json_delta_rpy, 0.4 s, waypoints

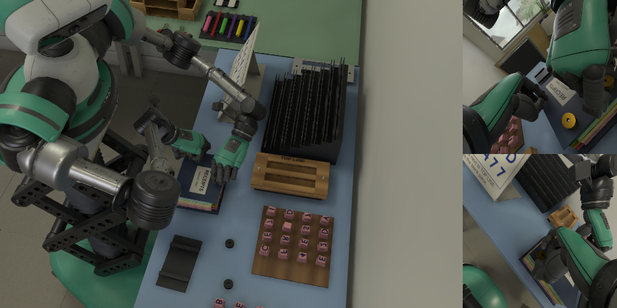R 301 65 61, -1 0 -100, 93 36 -1, 13, tips 16 26 106, 18 65 106, 7 44 67, -10 40 59, -22 40 54. L 396 -15 77, -11 -33 -94, 33 88 -35, 0, tips 15 -45 116, 26 -51 126, 4 -43 121, -10 -42 60, -21 -40 54. Base. Camera 562 -762 1184, -11 60 -79, 98 18 0

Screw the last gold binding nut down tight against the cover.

{"right": {"position": {"x": 0.3, "y": 0.2, "z": -3.7}, "rotation": {"roll": 1.0, "pitch": 0.2, "yaw": 53.7}, "thumb": {"thumb_x": 1.0, "thumb_y": -1.0, "thumb_z": 1.0}, "index": {"index_x": 0.0, "index_y": -2.9, "index_z": 1.8}, "middle": {"middle_x": -1.0, "middle_y": 0.0, "middle_z": 7.0}, "ring": {"ring_x": 0.0, "ring_y": 0.0, "ring_z": 7.0}, "little": {"little_x": 1.0, "little_y": -1.0, "little_z": 6.0}}, "left": {"position": {"x": -0.5, "y": 0.1, "z": -8.2}, "rotation": {"roll": 0.4, "pitch": 0.4, "yaw": -0.1}, "thumb": {"thumb_x": -5.0, "thumb_y": 5.5, "thumb_z": 1.9}, "index": {"index_x": -1.3, "index_y": 2.7, "index_z": -0.9}, "middle": {"middle_x": -2.2, "middle_y": -10.5, "middle_z": 6.0}, "ring": {"ring_x": -0.1, "ring_y": 0.0, "ring_z": 0.1}, "little": {"little_x": 0.3, "little_y": -0.7, "little_z": -0.4}}}
